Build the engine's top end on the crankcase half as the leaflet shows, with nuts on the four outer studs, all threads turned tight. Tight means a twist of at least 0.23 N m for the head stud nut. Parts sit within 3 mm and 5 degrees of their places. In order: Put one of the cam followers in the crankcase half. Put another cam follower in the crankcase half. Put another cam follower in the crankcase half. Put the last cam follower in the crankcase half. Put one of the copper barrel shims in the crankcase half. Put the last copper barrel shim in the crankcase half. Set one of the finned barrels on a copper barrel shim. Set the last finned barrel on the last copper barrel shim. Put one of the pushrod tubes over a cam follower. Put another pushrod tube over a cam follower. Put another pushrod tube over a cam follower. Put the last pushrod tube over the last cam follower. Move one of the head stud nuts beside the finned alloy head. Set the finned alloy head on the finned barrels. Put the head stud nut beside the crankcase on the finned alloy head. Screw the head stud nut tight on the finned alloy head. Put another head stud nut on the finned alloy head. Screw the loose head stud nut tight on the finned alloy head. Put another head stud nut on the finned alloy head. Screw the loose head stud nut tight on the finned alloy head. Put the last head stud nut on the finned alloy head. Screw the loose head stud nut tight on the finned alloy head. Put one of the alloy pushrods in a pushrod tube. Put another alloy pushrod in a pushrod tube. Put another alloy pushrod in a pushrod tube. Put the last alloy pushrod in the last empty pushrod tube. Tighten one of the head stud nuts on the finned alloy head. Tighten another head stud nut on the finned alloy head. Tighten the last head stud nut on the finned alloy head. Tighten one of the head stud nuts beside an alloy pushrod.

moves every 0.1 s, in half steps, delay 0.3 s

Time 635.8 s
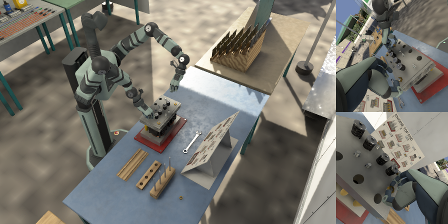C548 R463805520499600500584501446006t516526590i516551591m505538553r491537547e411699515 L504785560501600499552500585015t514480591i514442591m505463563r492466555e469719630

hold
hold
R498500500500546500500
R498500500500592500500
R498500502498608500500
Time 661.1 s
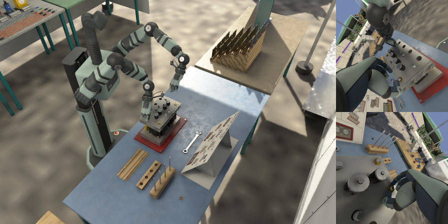C548 R463806520499600500499500400010t514523590i515556591m505537561r492533555e422706533 L504785561501600499552500585015t514480591i514442591m505463563r492466555e469719630

R498498500500400498500t500502500i500499500
R498498500500438498500t500505500i500495500
hold
Ri500495500
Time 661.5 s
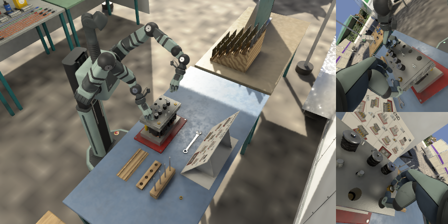C548 R463806520498600500573501432011t515523591i515556591m505537562r492533555e413700518 L504785560501600499552500585015t514480591i514442591m505463563r492466555e469719630

Rt500499499i500499499
Rt500503497i501496497m500500498r500500499
Rt501507496i502492496m500500497r500500497
Rt501509496
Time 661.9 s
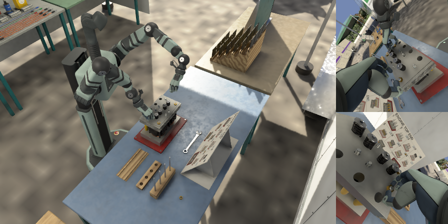C548 R463806520499600500584501446006t514526591i515553592m505537562r492533555e412700515 L504785560501600499552500585015t514480591i514442591m505463563r492466555e469719630

R498498500500506500500i501491497m500500497
R498500502500546500500t501509496i501491496r500500498
R498500502500588500500m500500497r500500498
R498500502498606500500r500500498e546526575
